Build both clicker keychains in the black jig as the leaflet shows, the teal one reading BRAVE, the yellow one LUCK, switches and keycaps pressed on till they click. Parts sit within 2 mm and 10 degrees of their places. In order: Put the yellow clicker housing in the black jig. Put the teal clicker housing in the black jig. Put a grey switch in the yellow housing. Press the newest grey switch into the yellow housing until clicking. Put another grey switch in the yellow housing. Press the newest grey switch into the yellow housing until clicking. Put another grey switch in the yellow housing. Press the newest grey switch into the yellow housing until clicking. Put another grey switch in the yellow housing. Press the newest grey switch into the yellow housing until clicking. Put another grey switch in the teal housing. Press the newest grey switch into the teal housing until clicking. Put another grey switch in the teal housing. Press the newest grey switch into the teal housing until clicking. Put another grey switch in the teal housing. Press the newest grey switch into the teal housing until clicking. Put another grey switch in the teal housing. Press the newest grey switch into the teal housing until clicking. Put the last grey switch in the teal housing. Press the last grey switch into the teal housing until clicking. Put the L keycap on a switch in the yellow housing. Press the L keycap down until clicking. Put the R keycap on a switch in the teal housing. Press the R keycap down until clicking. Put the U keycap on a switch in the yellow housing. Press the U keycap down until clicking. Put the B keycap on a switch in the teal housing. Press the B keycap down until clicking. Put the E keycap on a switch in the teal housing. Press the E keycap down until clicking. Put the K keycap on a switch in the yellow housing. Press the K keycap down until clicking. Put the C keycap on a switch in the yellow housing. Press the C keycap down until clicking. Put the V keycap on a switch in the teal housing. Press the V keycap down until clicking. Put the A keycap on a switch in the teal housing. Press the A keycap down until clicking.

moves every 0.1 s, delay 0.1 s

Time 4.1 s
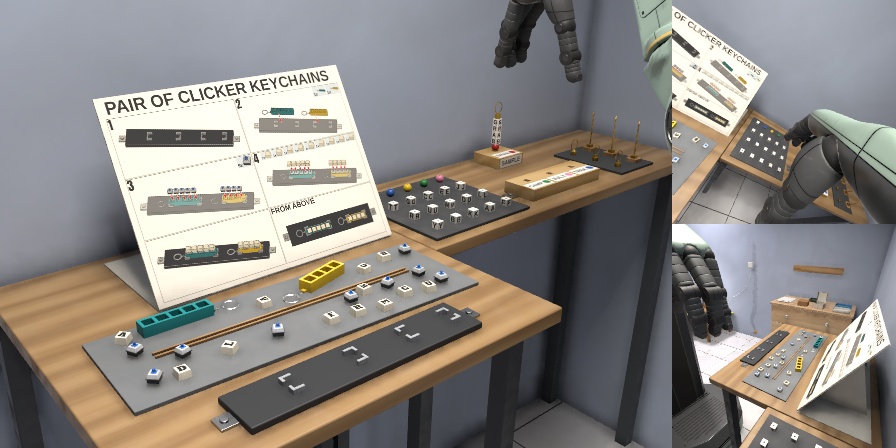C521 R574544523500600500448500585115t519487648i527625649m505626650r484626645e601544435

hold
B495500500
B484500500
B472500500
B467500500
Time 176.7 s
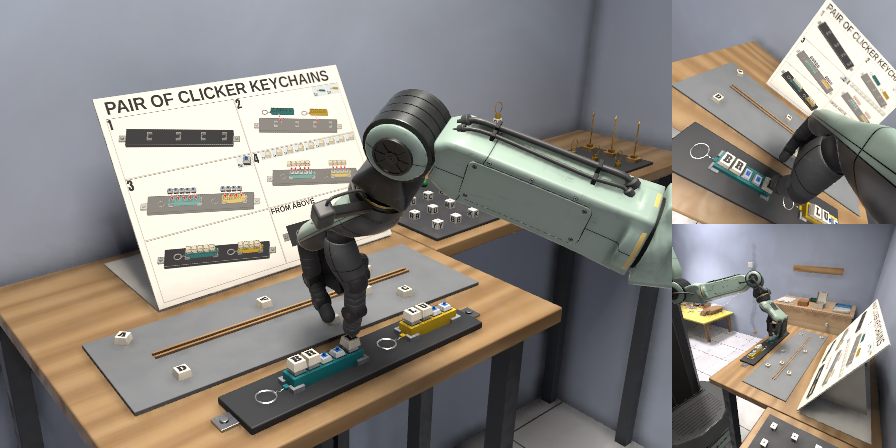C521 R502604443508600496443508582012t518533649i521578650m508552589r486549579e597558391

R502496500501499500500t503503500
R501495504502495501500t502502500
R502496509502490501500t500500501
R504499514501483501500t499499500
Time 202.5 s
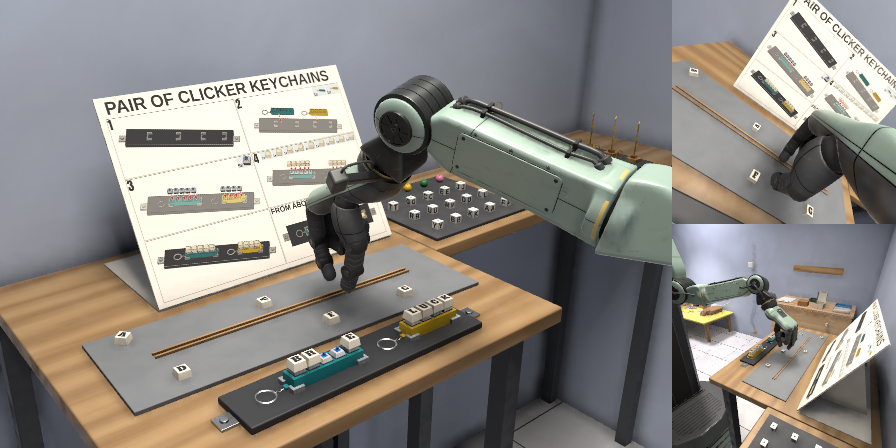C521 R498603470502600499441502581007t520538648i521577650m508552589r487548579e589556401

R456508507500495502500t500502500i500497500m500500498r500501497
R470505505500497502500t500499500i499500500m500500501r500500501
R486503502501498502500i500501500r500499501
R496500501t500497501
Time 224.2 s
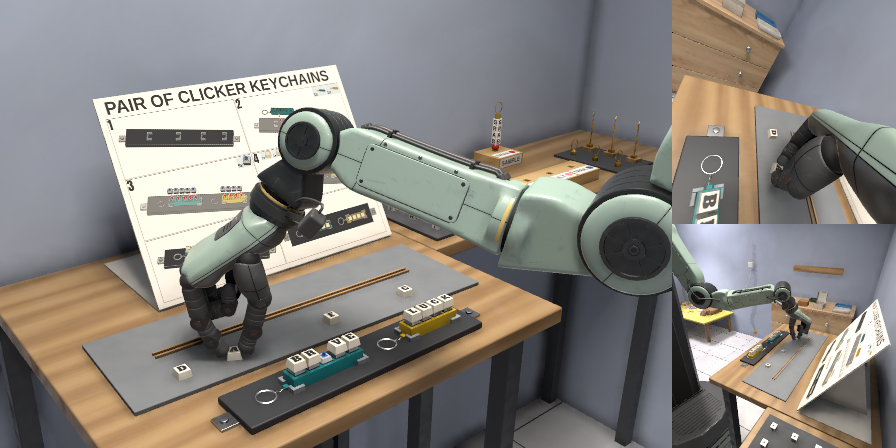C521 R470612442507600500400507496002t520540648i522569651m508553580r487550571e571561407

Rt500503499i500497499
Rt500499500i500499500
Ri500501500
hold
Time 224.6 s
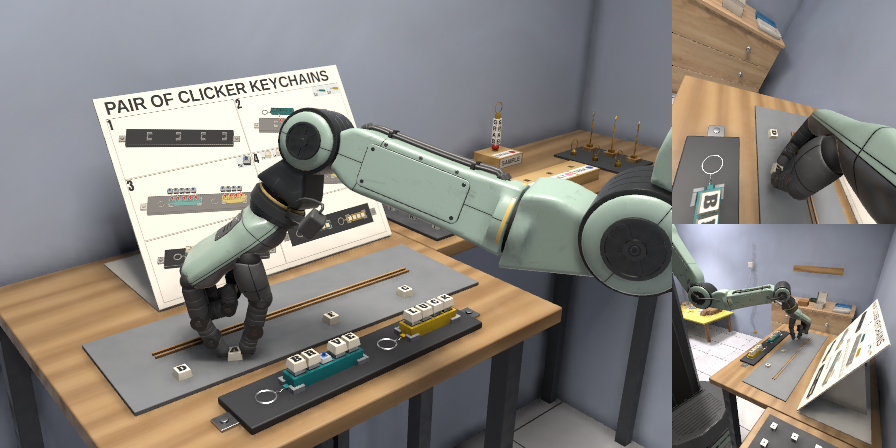C521 R471612441507600500400507496004t520538649i522569651m508553580r487550571e571561407

Rt501500500i500502500
Rt500499500i500502500
R500500500t500495500i499507500m500500501
Rt500493500i499510500m500500503r500499504
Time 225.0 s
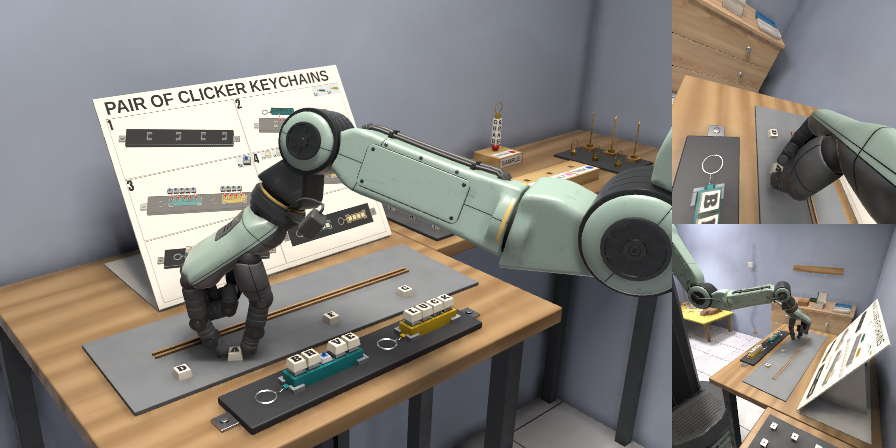C521 R471612441507600500400507496006t520537649i522571650m508553581r487550571e571561407

Rt499496500i498510500r500499506
Rt499500500i498508500m500500503r500499506
R500499500500504500500t500503500m500500503r500499504
R500496501500510500500t500502500
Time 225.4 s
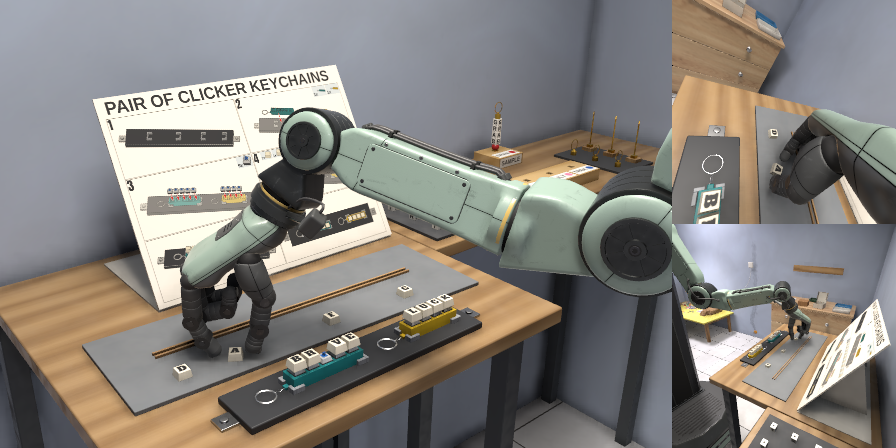C521 R471612441507600500400507497014t519533649i520580650m508553584r487549577e571561407

R500494500501517501500i500498500m500500503r500500502
R501492500501526501500i501496500m500500503r500500501
R502492500500531501500
R501493499501532502500i500497500m500500502
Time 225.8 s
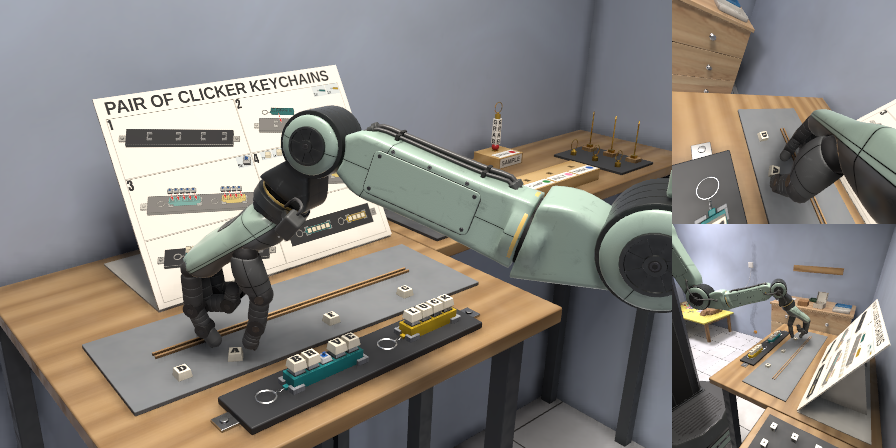C521 R471609441506600498404506529012t520535649i521579650m508553588r487549580e574563403

R501496499501532501500
R502498500501532501500
R501498500502532501500
R501499499502533500500
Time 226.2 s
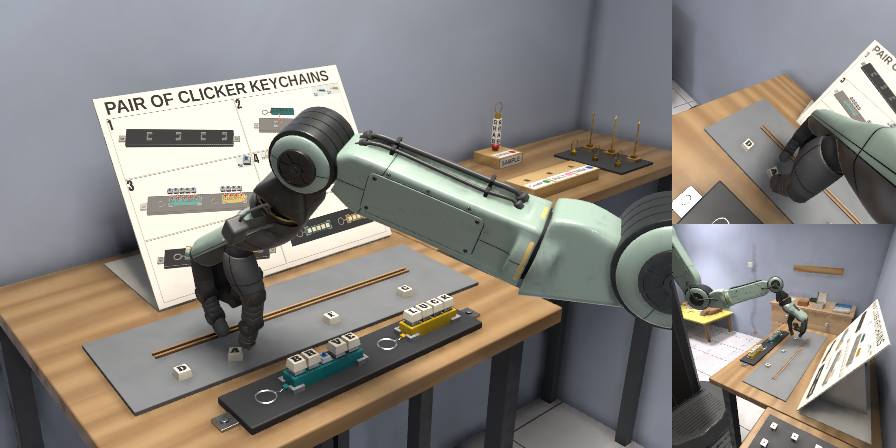C521 R471607441502600497429504571011t520534649i520577650m508553589r487549580e575565398

R501500499502533500500
R501501499502534500500
R500500499502533500500
R500499500502525499500
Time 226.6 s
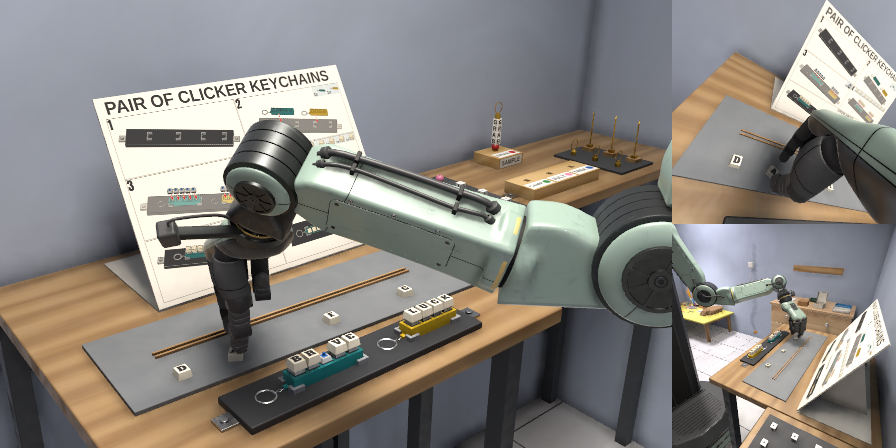C521 R472607441499600499479501598011t520534649i520577650m508553589r487549580e566561395

R501499500501516499500
hold
hold
R500500500500500499500
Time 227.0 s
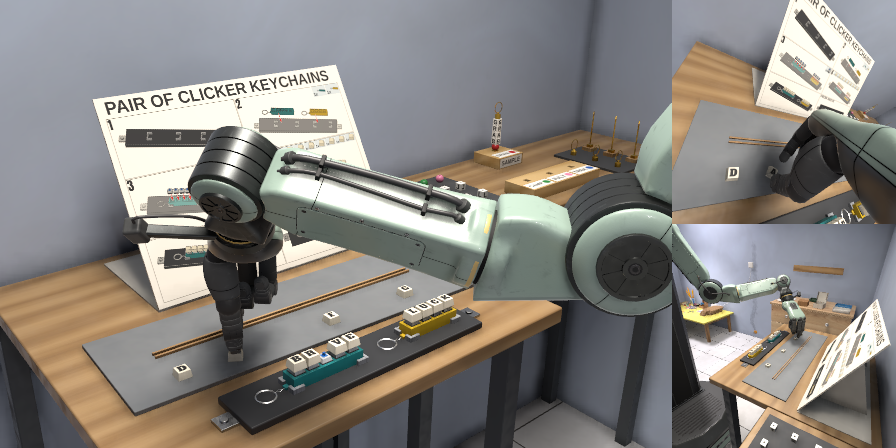C521 R472607441499600500493500600011t520534649i520577650m508553589r487549580e563559395

hold
hold
R500501500500502500500
R500503500500504500500
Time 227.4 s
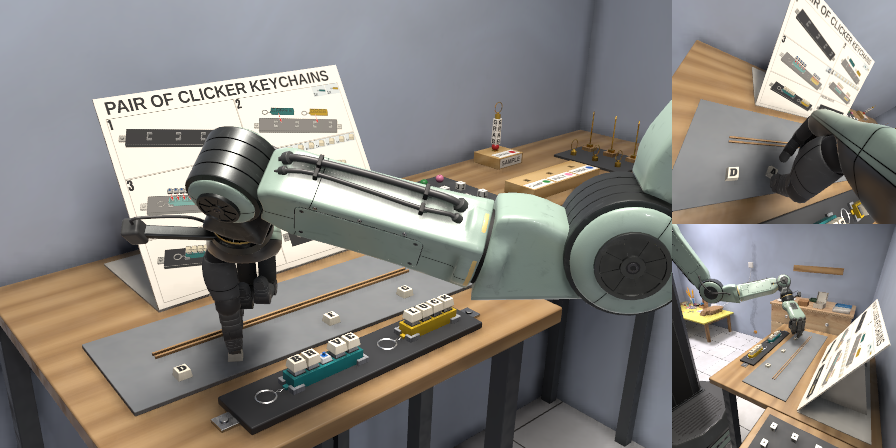C521 R472607441500600500494500600011t520534649i520577650m508553589r487549580e562559395

R499506500500504500500
R499508500500503500500
R500510499
R500509499
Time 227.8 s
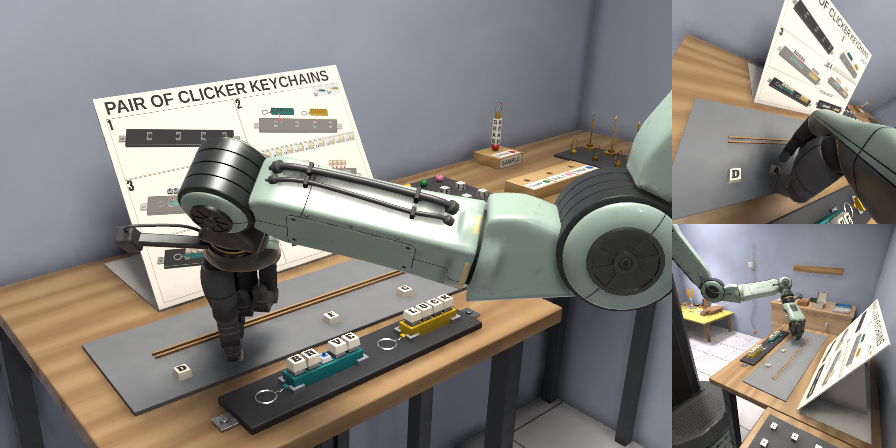C521 R472610441500600500499500600011t520534649i520577650m508553589r487549580e561558395

R501507500
R500504500t500501500i500498500
R500502500t500505500i501495500
hold
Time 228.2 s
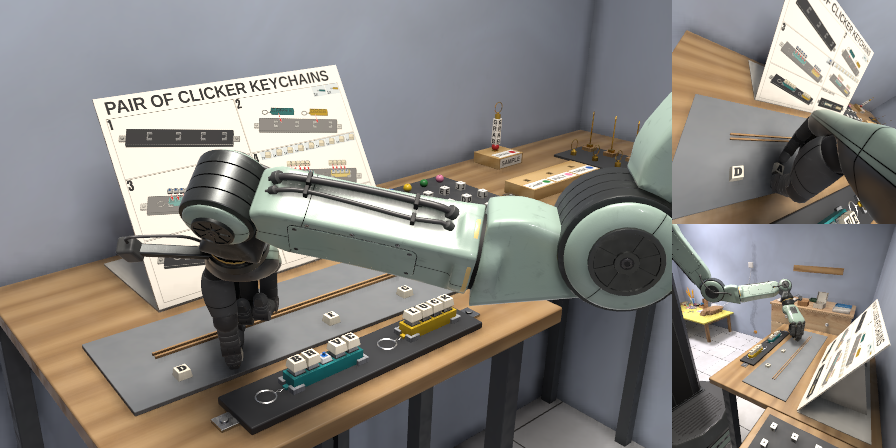C521 R472612441500600500499500600010t520536649i521576650m508553589r487549580e561558395

Rt500505500i501494500
Rt500505500i501493500
Rt500504500i501493500
Rt500504500i501491499
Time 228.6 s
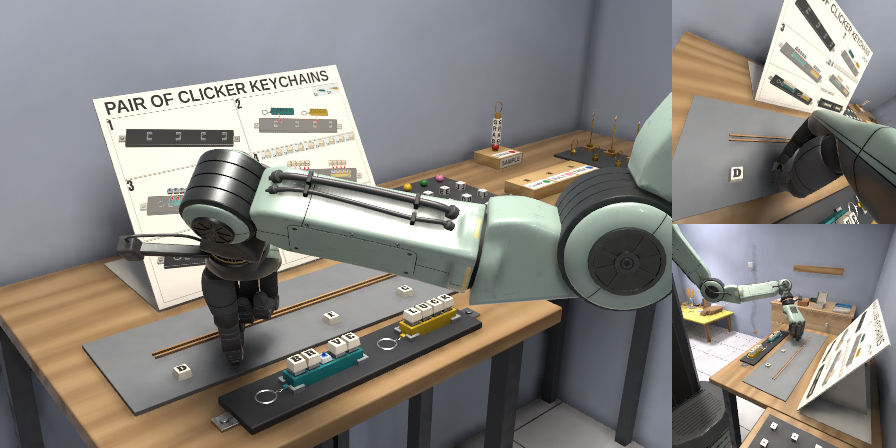C521 R472612441500600501499499600003t520541649i521574652m508553589r487549580e561558395

Rt500501499i501493498
Rt500504498i502490497m500500499r500500499
Rt500505498m500500496r500500496
hold
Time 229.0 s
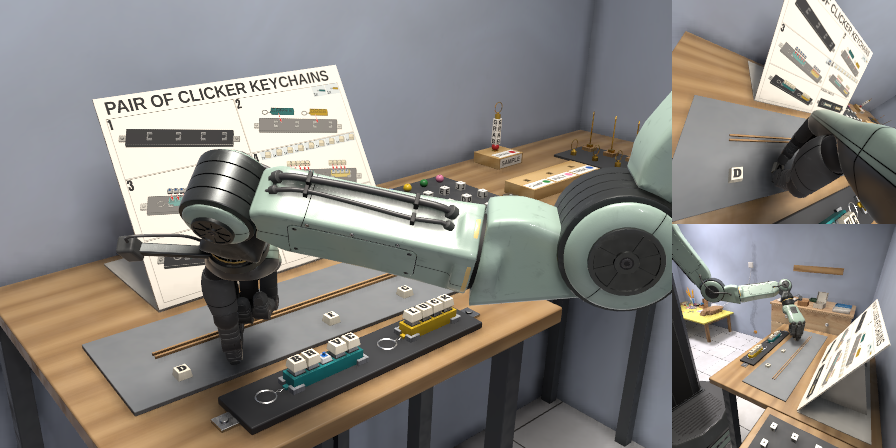C521 R472612441500600501499499600001t520542648i521572651m508553589r487549579e561558395

R500501499m500500496r500500496
R502498498499499500500m500500496r500500497
R510493496499493500500m500500496r500500497
R520487493499487500500
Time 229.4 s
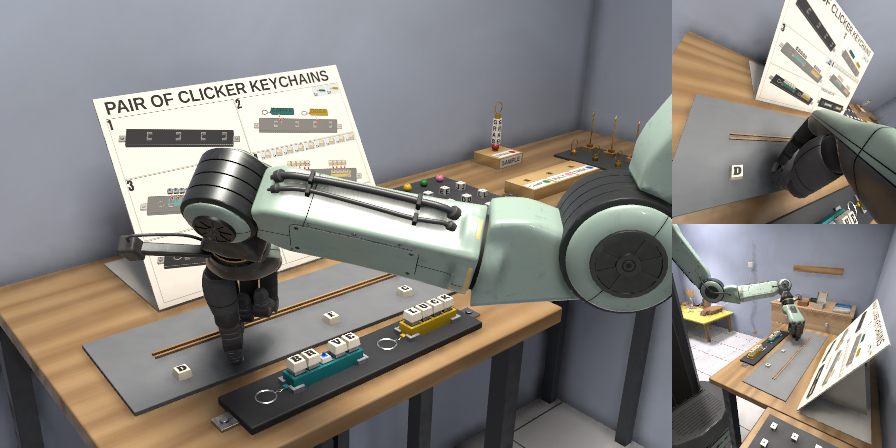C521 R472611441500600500497500600001t519542648i522570651m508553583r487549574e561558394

R528484491499484500500t501506499m500500498r500501498
R531484491499481500500
R532485490499480499500
R535486489498478499500
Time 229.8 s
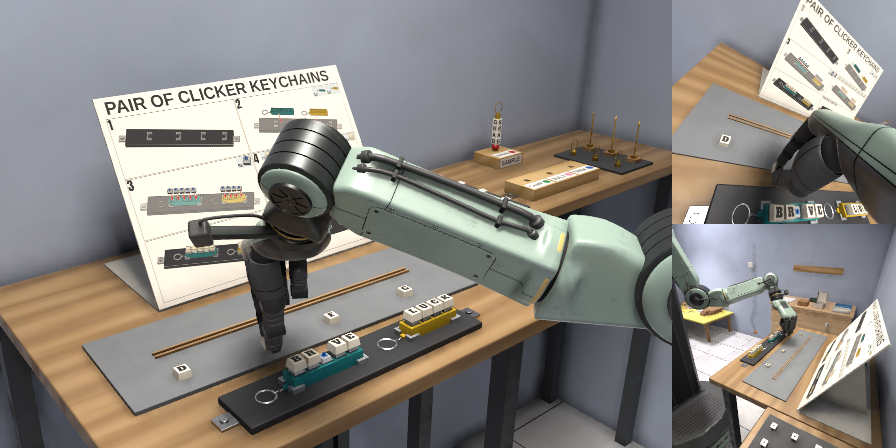C521 R485604437500600499471501596001t519541649i522570651m508553581r487550572e577566392

R537488488498477499500
R528496491499483500500
R514504495499491500500
R504506499
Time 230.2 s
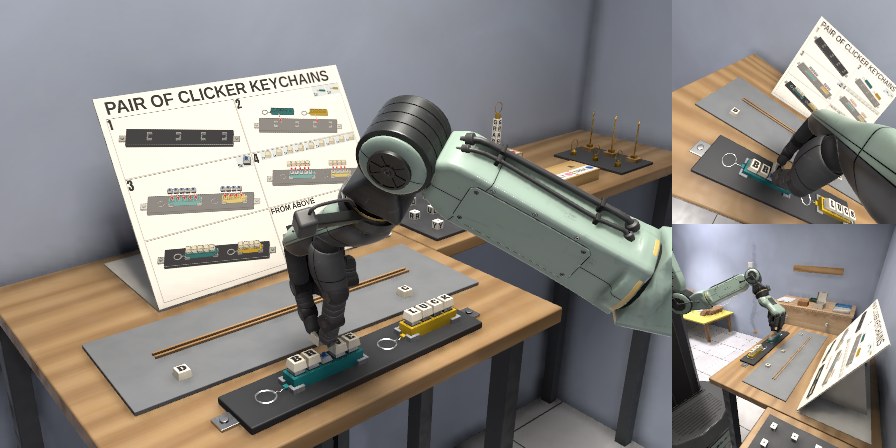C521 R498601432501600498446503584001t519541649i522570651m508553580r487550572e595571390

R500503500
hold
hold
hold
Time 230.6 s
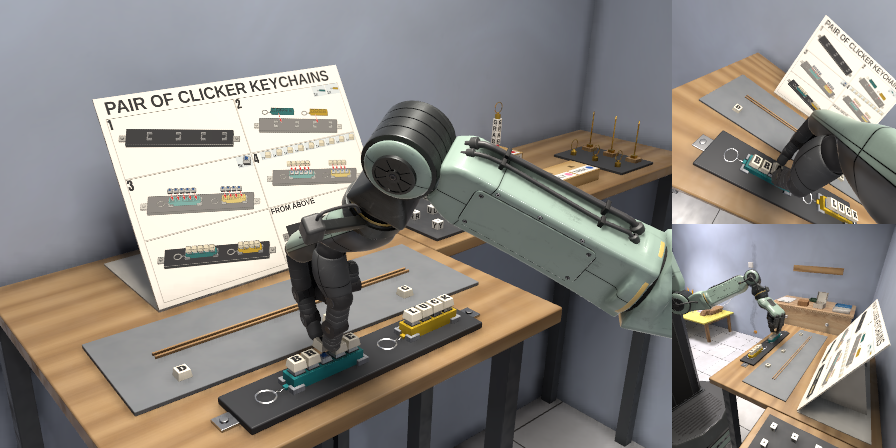C521 R498602432502600497445503583001t519541649i522570651m508553580r487550572e596571389

Rt502507498i500494498
R500501500500500498500
R500504500500500496500
R499505500501500496500
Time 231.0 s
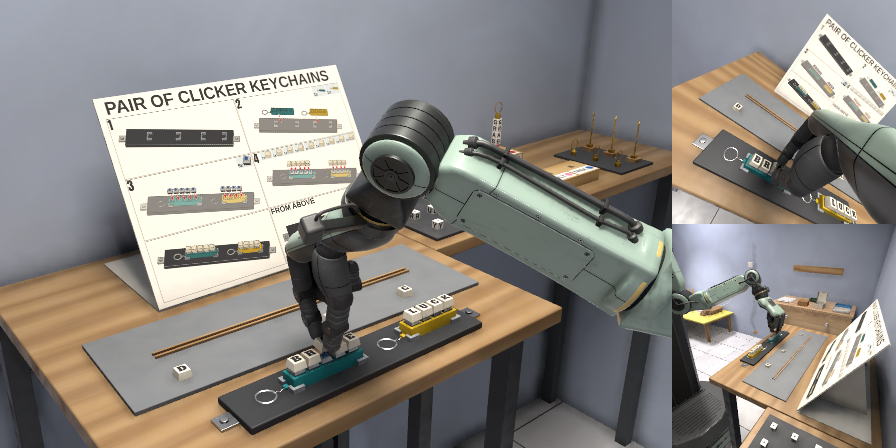C521 R498603432505600497445505583001t521541649i521570651m508553580r487550572e595571389

R499505501
R500504501
hold
R500501500t500504499i500497499
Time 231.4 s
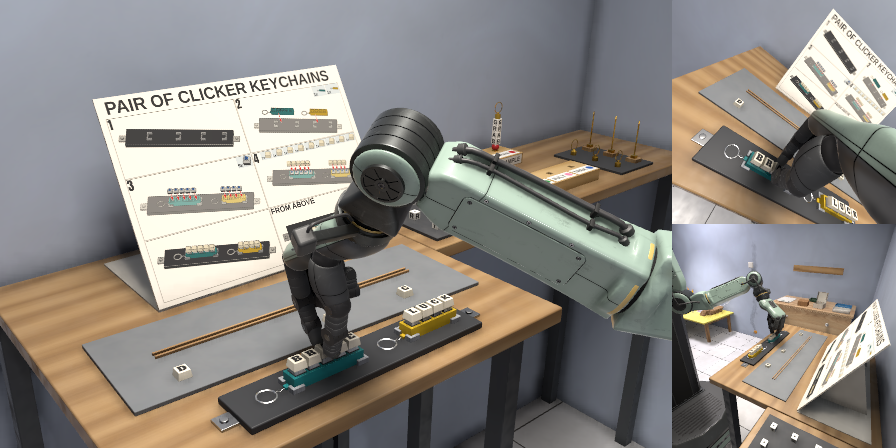C521 R498605432506600498445505583001t521541649i521570651m508553580r487550572e595571390

Rt500501500i500499500
Rt500499500i500501500
hold
Rt500499500i500501500
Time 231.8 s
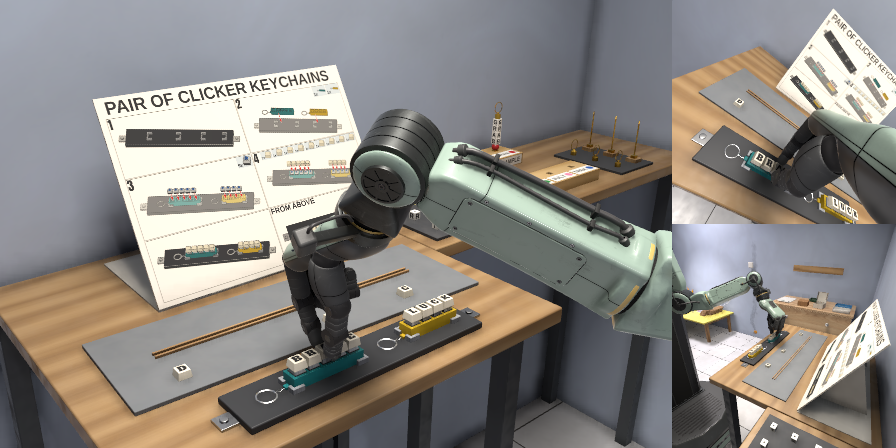C521 R498605432506600498445505583003t520540649i521571651m508553580r487550572e595571390

Rt500499500i500501500
Rt500495500i499505500
Rt500492499i499507499m500499504r500499504
Rt499495499i499505499m500499506r500499506
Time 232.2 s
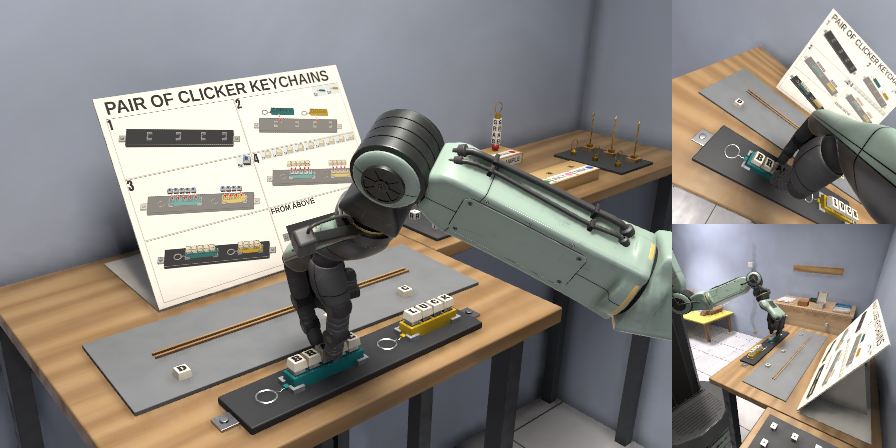C521 R498605432506600498445505583008t520537649i521574651m508553581r487550572e595571390

Rt500499500m500500506r500499506
Rt500501500m500499504r500500504
Rm499500503
R500498500
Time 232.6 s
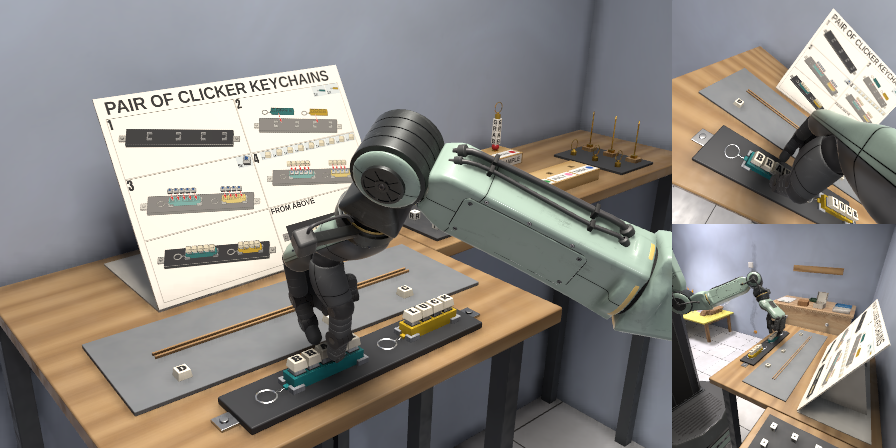C521 R498605432506600498445505583012t520534649i520578650m508552588r487548579e595571390

R500495501r500500501
R498493504m500501501
R495493509i500499500
R494495511
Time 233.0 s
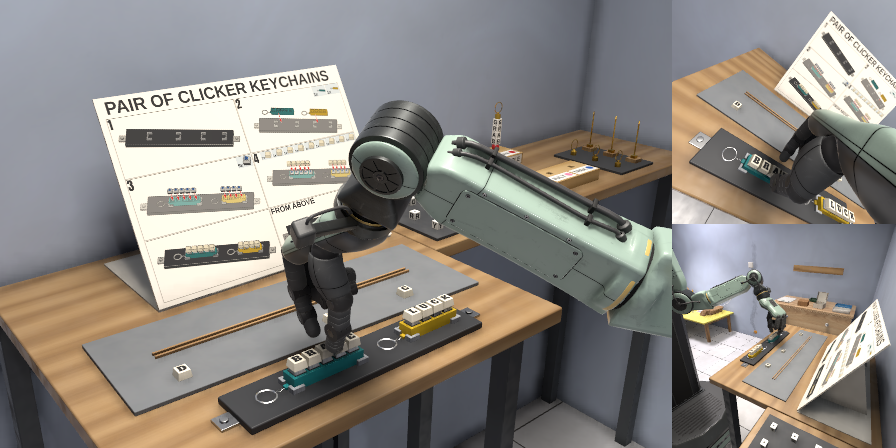C521 R498603434506600498445505583012t520534648i520578650m508552589r487549580e594571390

R495499510
R496502508
R498504504
R500507500
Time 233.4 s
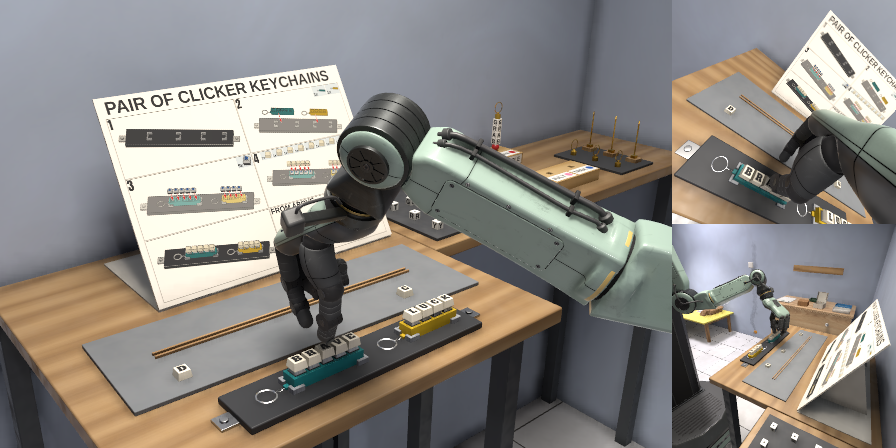C521 R495603438506600498445505583011t520534648i521578650m508552589r487549580e591570392

R501510499
R501512499t500501500
hold
Rt500501501
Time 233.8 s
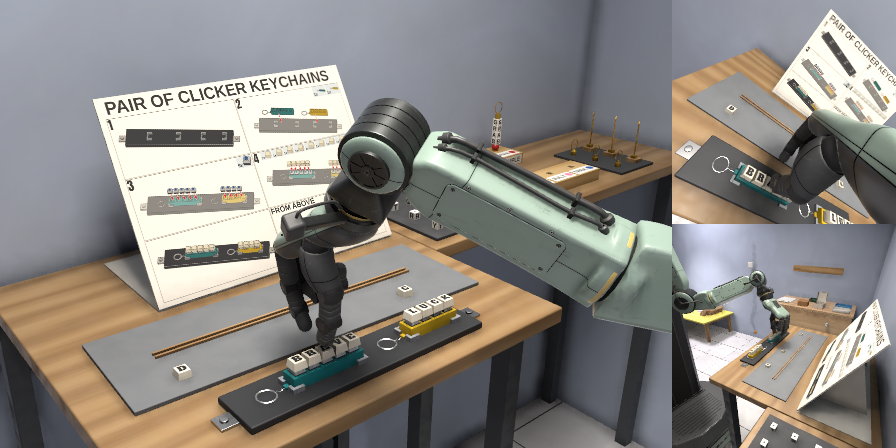C521 R495603437506600497445505583011t519535648i521577650m508552589r487549580e591570392

hold
R502511500
hold
R502506500
